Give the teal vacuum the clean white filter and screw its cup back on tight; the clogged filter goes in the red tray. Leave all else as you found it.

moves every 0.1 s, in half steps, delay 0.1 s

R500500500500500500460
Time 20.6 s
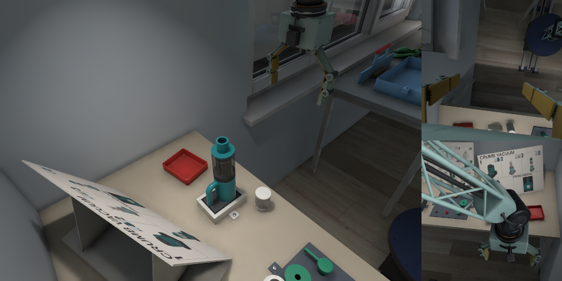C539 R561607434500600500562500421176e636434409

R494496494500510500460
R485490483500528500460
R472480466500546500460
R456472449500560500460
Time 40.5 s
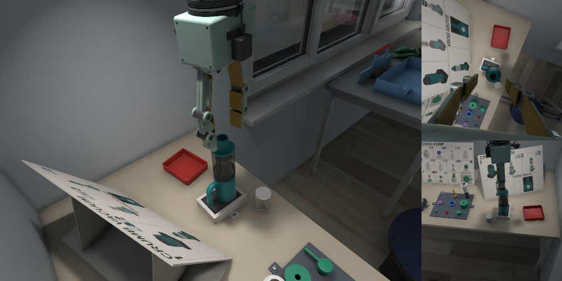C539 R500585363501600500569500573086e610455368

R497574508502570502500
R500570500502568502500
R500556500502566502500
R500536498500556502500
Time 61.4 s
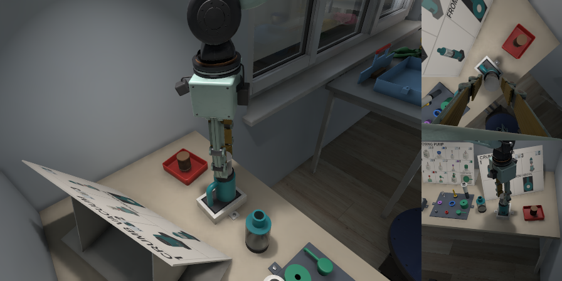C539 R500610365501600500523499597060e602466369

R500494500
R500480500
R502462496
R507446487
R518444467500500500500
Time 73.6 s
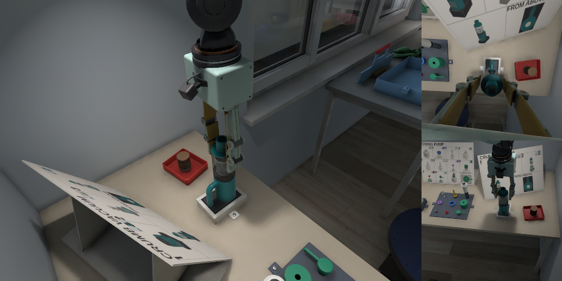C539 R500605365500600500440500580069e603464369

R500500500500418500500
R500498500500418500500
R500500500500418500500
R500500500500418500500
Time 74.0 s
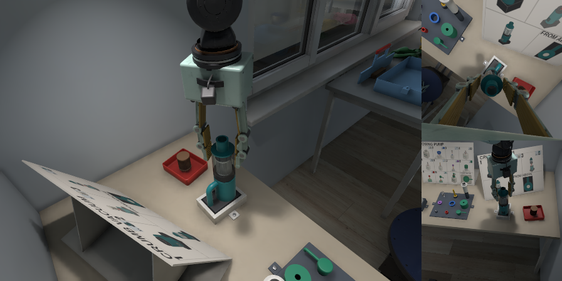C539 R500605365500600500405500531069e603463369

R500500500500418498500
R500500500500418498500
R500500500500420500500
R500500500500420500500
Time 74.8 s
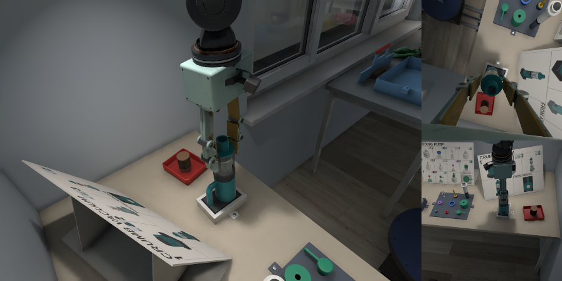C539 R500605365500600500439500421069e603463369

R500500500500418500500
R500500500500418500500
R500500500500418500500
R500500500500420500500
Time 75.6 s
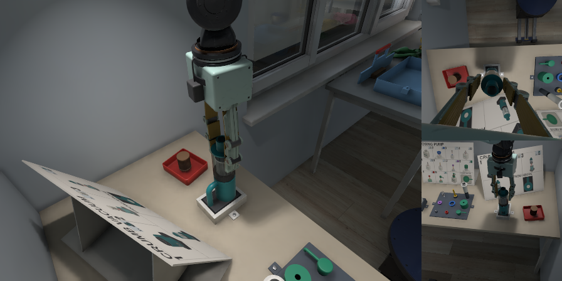C539 R500605365500600500553500415069e603463369

R500500500500418500500
R500500500500420500500
R500500500500420500500
R500500500500420500500
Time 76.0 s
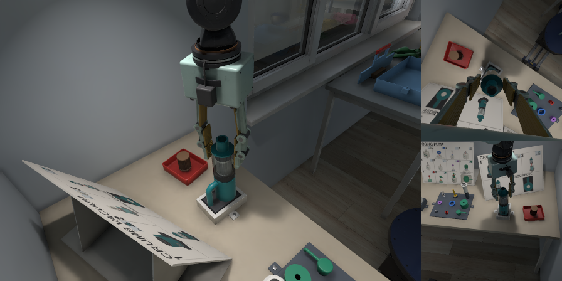C539 R500604365500600500592500461069e603463369

R500500500500430500500
R500500500500446500500
R500500500500468500500
R500500500500488500500
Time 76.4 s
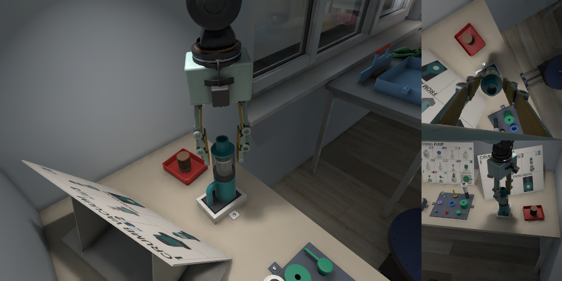C539 R500604365500600500600500507069e603463369

hold
R500500500500500500476
R500500500
hold
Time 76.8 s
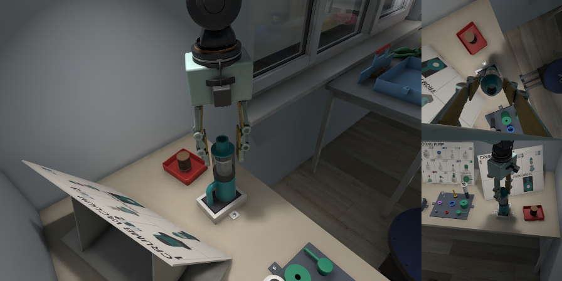C539 R500605365500600500599500510068e603463369

hold
hold
hold
R500500500500502500500
R500500500500514500500
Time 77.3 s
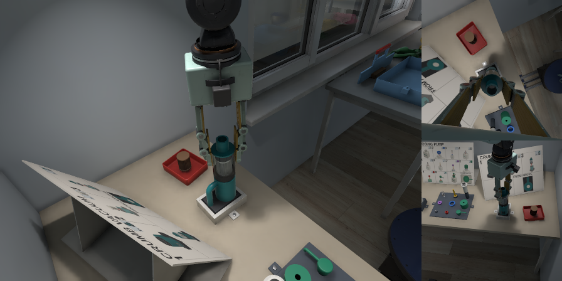C539 R500604365500600500600500510056e603463369

R500500500500530500500
R500500500500552500500
R500500500500570500500
R500500500500582500500
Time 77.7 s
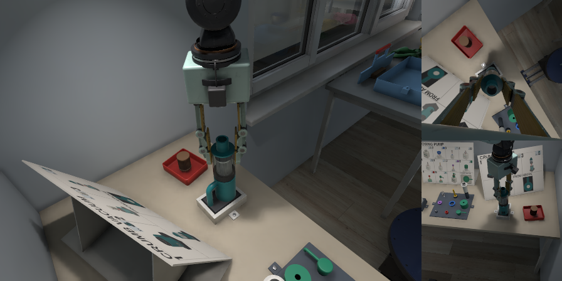C539 R500605365500600500599500488056e603464369

R500500500500584500500
R500500500500584500500
R500500500500584500500
R500500500502584500500
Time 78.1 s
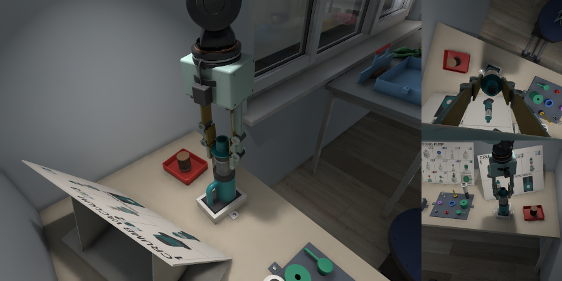C539 R500605365500600500574500433056e603463369

R500500500502582500500
R500500500500584500500
R500502500500584500500
R500500500500584500500
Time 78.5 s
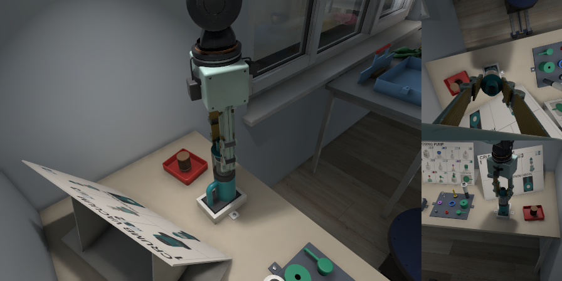C539 R500605365500600500521500402056e603463369

R500500500500582500500
R500500500500584500500
R500500500500584500500
R500502500500584500500
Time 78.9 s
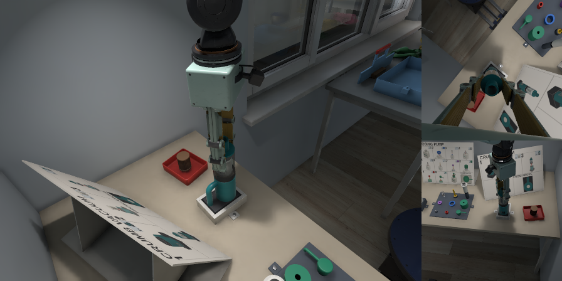C539 R500605365500600500460500409056e603463369

R500500500500584500500
R500502500500584500500
R500502500500584500500
R500502500500584500500
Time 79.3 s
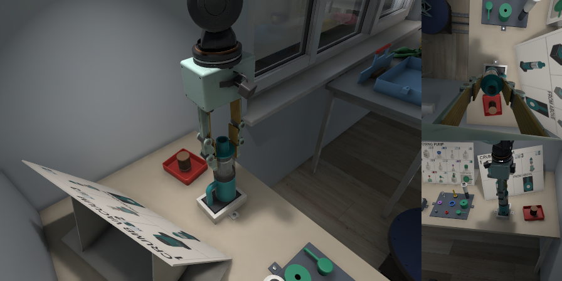C539 R500605365500600500414500450056e603463369

R500502500500582500500
R500502500500582500500
R500502500500584500500
R500502500500584500500
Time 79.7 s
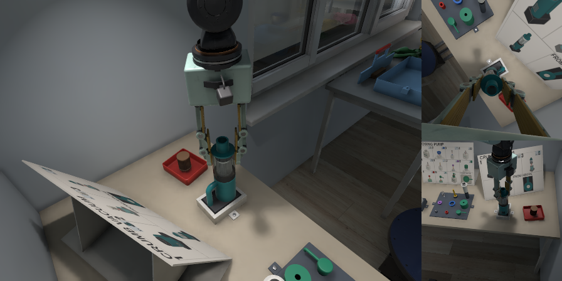C539 R500605365500600500400500509056e603464369

R500502502500580500500
R500502500500572500500
R500502500500560500500
R500500500500550500500
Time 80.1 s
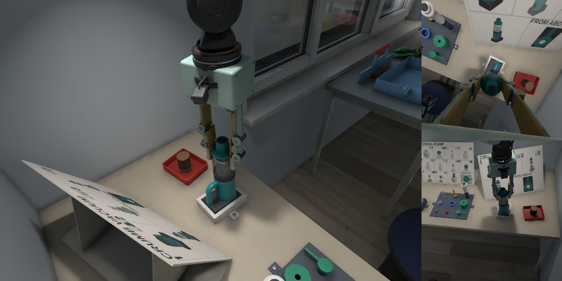C539 R500605365500600500422500563056e603464369

R500500502500540500500
R500500502500532500500
R500500502500526500500
R498500500500526500500
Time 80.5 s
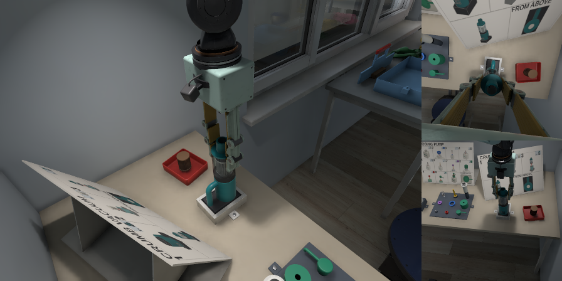C539 R500605365500600500442500581056e603464369

R498500500500520500500
hold
hold
R498500500500508500517
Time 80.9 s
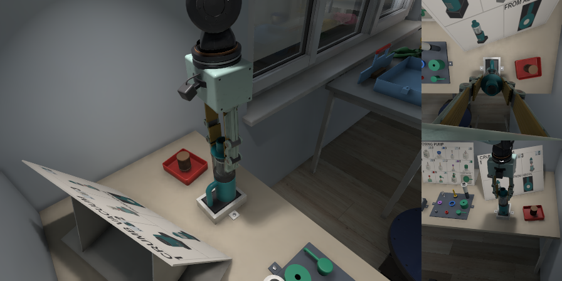C539 R500605365500600500450500586056e603464369

hold
hold
hold
hold
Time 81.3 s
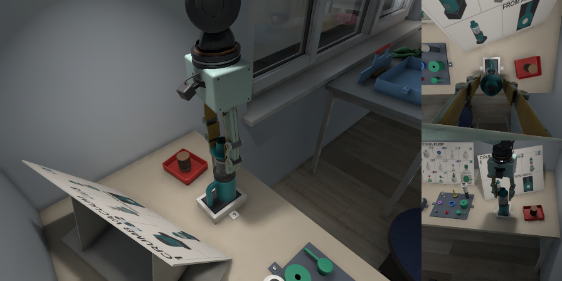C539 R500605365501600500452500588074e603464369

hold
R500498500500500500540
R500484500500500500540
R500464500500500500540
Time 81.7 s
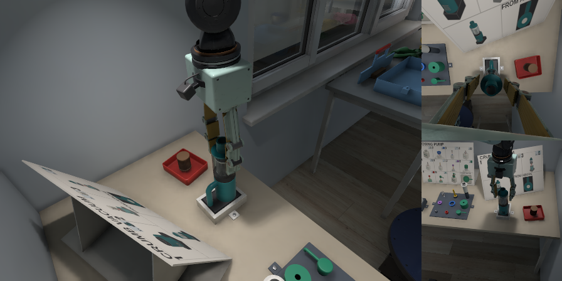C539 R500605365501600500452500588083e603464369

R500436500500500502540
R500414500500500500540
R502400500500500500540
R500404500500500498540
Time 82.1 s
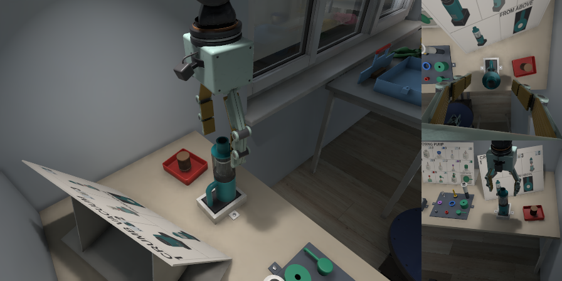C539 R500593365499600500453500588131e607458369

R500416500500500498531
R498436500
R500458500
R500476500
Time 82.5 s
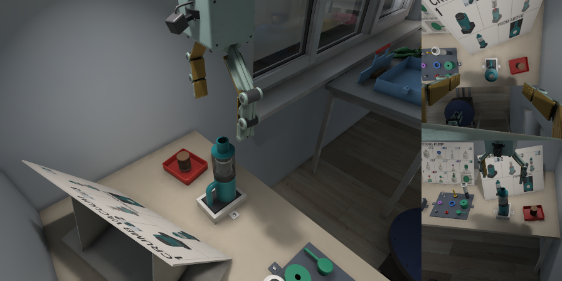C539 R500575365499600500453500588176e612452370

R500490500
hold
hold
hold
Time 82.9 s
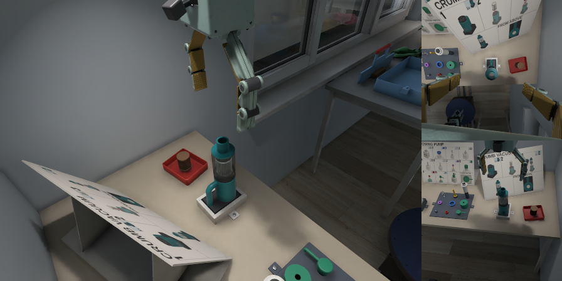C539 R500571365500600500453500588176e613452370

hold
hold
hold
hold
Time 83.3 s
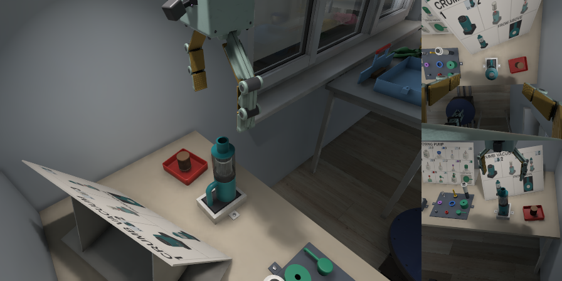C539 R500572365500600500453500588176e612452370

hold
hold
hold
hold
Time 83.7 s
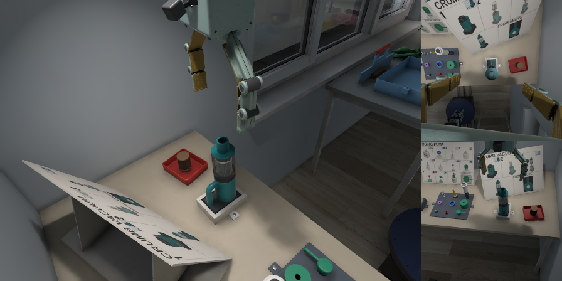C539 R500572365500600500453500588176e612452370

done
